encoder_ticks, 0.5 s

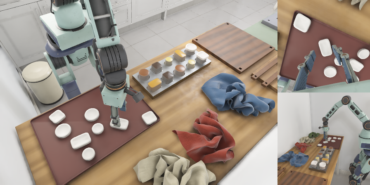R joints 1 40 -11 98 11 43 -54, 542 -77 69, 0 1 -100, 61 -80 0, 60. Torso joints 399. Base. Camera 868 -256 669, -48 40 -78, 62 79 2
2058,2499,1926,3161,2169,2542,1432,60,399,0,0,2048

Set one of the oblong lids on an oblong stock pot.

2068,2526,1932,3163,2169,2508,1420,60,399,0,0,2048
